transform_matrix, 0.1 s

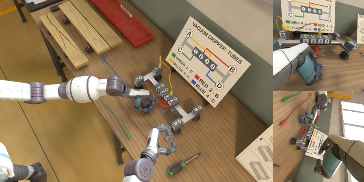R 704 -375 235, 87 -29 -40, 35 93 8, 9, tips 24 37 134, 26 79 135, 9 54 93. L 776 -107 16, 3 -62 -78, -100 -3 -1, 0, tips 25 -43 133, 28 -70 135, 9 -54 82. Camera 321 -635 1229, 32 46 -83, 82 -57 0
right matrix: -0.353 0.347 0.869 0.704 0.209 0.935 -0.288 -0.375 -0.912 0.080 -0.402 0.235; gripper: 0.009; thumb: 0.024 0.037 0.134; index: 0.026 0.079 0.135; middle: 0.009 0.054 0.093
left matrix: 0.019 -0.999 0.028 0.776 -0.782 -0.033 -0.622 -0.107 0.623 -0.010 -0.782 0.016; gripper: 0.000; thumb: 0.025 -0.043 0.133; index: 0.028 -0.070 0.135; middle: 0.009 -0.054 0.082

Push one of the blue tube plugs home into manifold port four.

right matrix: -0.354 0.347 0.869 0.703 0.209 0.935 -0.288 -0.375 -0.912 0.080 -0.403 0.234; gripper: 0.010; index: 0.026 0.079 0.136; middle: 0.009 0.054 0.092
left matrix: -0.075 -0.996 0.056 0.782 -0.857 0.036 -0.514 -0.109 0.510 -0.087 -0.856 0.056; thumb: 0.027 -0.058 0.126; index: 0.030 -0.057 0.128; middle: 0.009 -0.055 0.080
